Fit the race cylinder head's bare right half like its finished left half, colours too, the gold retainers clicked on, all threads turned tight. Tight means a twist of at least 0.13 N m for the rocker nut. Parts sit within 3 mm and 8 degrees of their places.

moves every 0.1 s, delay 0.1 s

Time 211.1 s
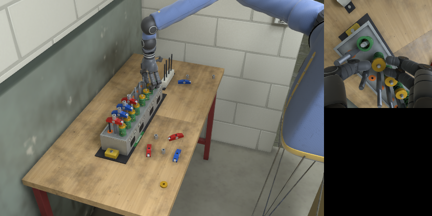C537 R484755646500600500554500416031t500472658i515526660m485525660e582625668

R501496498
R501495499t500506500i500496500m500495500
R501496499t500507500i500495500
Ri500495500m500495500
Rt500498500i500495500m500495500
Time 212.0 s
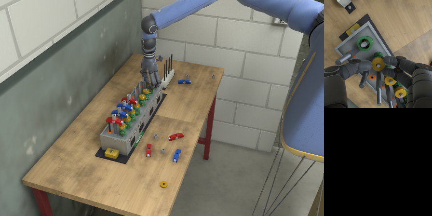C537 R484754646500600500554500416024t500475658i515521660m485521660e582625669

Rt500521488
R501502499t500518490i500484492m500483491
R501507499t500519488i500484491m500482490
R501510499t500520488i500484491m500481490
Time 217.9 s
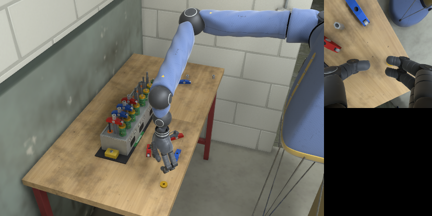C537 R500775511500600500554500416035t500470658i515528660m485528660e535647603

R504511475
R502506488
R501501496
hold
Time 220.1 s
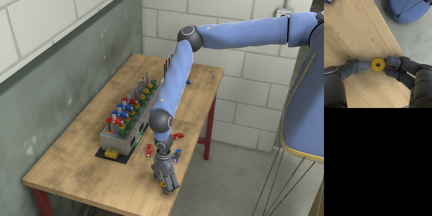C537 R502792500500600500554500416035t500471658i515528660m485528659e533660592

hold
Ri500496501m500496501
Rt500503500i500495500m500495500
Ri500499500m500495500
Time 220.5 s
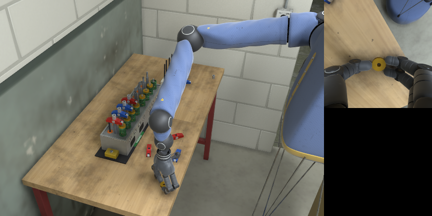C537 R502792499500600500554500416027t500475659i515524660m485524660e533660591

Rt500497500m500495500
Rt500498500m500501500
Rt500501499i500498499m500499499
Rt500505498i500496499m500498499
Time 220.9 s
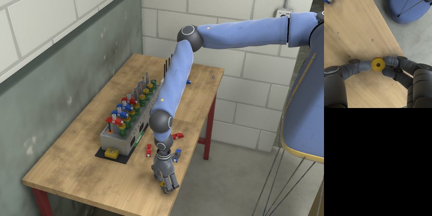C537 R502792499500600500554500416025t500474658i515523660m485521660e533660591

Rt500506498i500495499m500497499
hold
Rt500505499i500495499m500496499
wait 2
R503491500
R505482503
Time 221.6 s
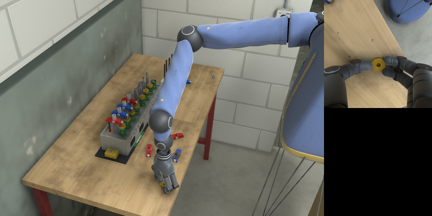C537 R502792499500600500554500416023t500476658i515522659m485521659e533660591

R509475518
R512474535
R511475545t500506498i500494498m500495498e512479546
R509478549e515479548
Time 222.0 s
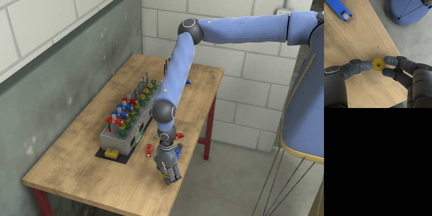C537 R504785505499600501554501416023t500476658i515522660m485521660e535653601

R506479550e517482546
R504481551500500499500e520483547
R503482551e521483544
R503483550e523484543
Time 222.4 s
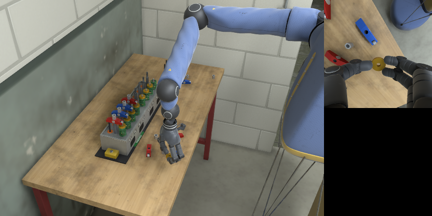C537 R508774530499600500554500416023t500476658i515522660m485521660e543645622

R502482551e524483541
R501483552e525484539
R500484551e527487538
R500484551e528486537
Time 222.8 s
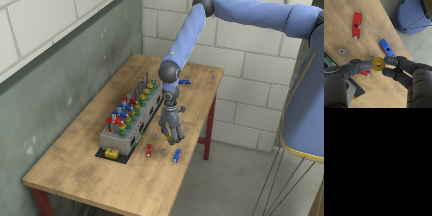C537 R509768550500600500554500416023t500476658i515522660m485521660e554637640

R499485552e529486535
R499485552e529486532
R498486552e529487530
R497486551e529490528
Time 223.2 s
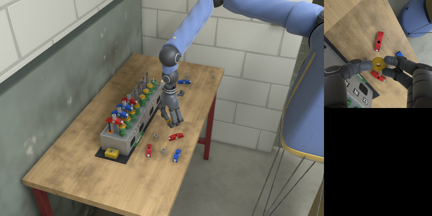C537 R509762573500600499554500416023t500476658i515522660m485520660e567630656

R497487551e528492525
R496486551e528490524
R495486551e526490521
R494488552e524491518
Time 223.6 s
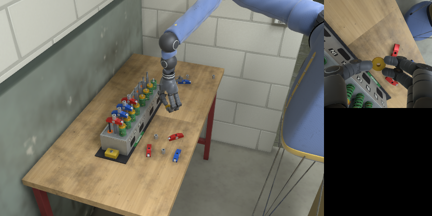C537 R508756599500600499554499416023t500476658i515522660m485520660e580625667

R493489551e523493516
R491488552e521493514
R490488552e518495512
R488489551e512497508
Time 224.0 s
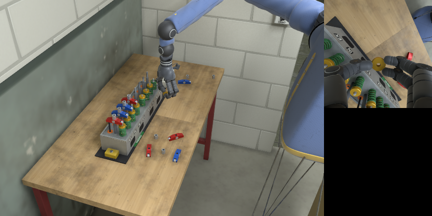C537 R505751623500600499554499416023t500476658i515522660m485520660e590621674

R486493550e508497505
R483494549
R478496546
R474498541
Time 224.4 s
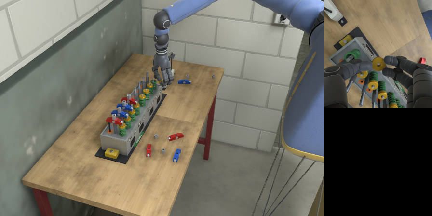C537 R499748645501600499554499416022t500476658i515522660m485520660e594619676

R477502527501500501500
R482503514
R490501504
hold
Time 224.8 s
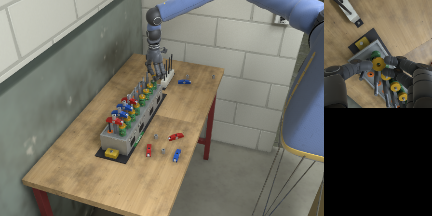C537 R490749659501600499554499416022t500476658i515522660m485520660e590621674

hold
hold
hold
hold
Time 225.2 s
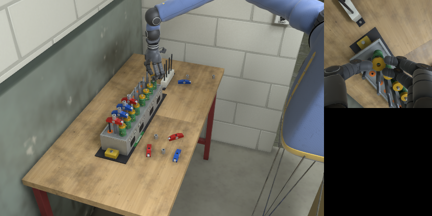C537 R489749660500600500554500416022t500476658i515522660m485520660e589621674

hold
R501498497
hold
hold
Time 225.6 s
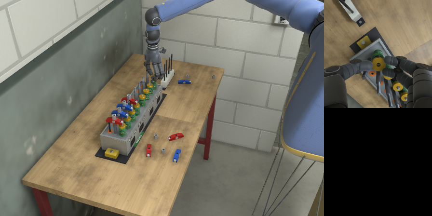C537 R489749659500600500554500416022t500476658i515522660m485520660e589621673

hold
R500502500
R500505500501501500500
R500504500
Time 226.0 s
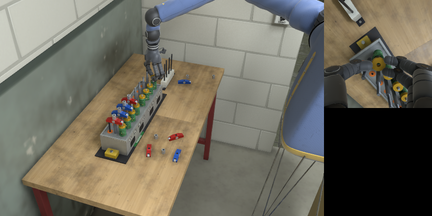C537 R489750660500600500554500416022t500476658i515522660m485520660e589622673

R500502499
R501502498
R502502498
R501501498e497501498
